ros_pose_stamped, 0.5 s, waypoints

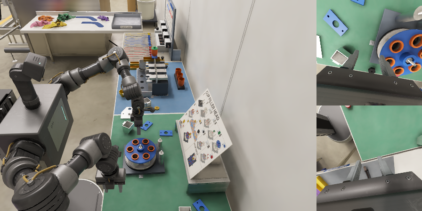R 411 -300 1017, 0 0 -100, 100 -5 0, 48. L 517 131 930, 0 0 -100, 0 -100 0, 60. Base. Camera 538 -779 1869, 8 77 -64, 100 -8 3
right_pose: {position: {x: 0.4108, y: -0.3005, z: 1.0172}, orientation: {x: 0.724, y: 0.690, z: -0.002, w: 0.000}}
right_gripper: {position: 0.0482}
left_pose: {position: {x: 0.5171, y: 0.1315, z: 0.9305}, orientation: {x: 1.000, y: 0.000, z: 0.000, w: 0.001}}
left_gripper: {position: 0.0600}
base: {forward: 0.0000, left: 0.0000, turn_left: 0.000}

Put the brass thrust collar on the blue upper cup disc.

right_pose: {position: {x: 0.4109, y: -0.3005, z: 1.0175}, orientation: {x: 0.724, y: 0.690, z: -0.002, w: 0.001}}
left_pose: {position: {x: 0.5885, y: 0.3087, z: 0.9090}, orientation: {x: 1.000, y: 0.001, z: 0.000, w: -0.001}}
